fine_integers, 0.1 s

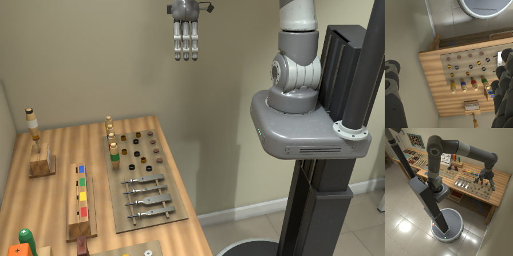R 365 -359 1253, 0 0 -100, 0 100 0, 152, tips 0 -92 176, 30 90 178, 0 90 178, -30 90 178. Base. Camera 411 955 1721, -5 -84 -54, -100 5 1
36489,-35901,125273,-5,-31392,11,15230,0,-9235,17605,3034,9014,17823,0,9014,17823,-3034,9014,17823,0,0,0

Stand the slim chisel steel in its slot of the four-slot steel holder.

36474,-35929,125270,-6,-31412,5,15230,0,-9233,17606,3034,9011,17824,0,9012,17824,-3034,9011,17824,372,15,845
